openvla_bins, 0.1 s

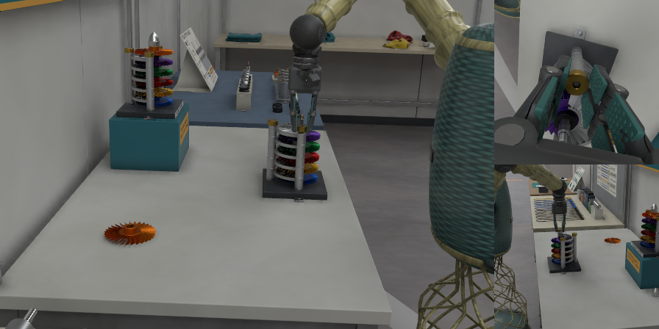R 141 -105 1610, -3 95 30, -100 -5 7, 24. Base. Camera 579, 3 -95 -30

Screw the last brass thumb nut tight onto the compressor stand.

128 128 128 128 130 129 31 128 128 128
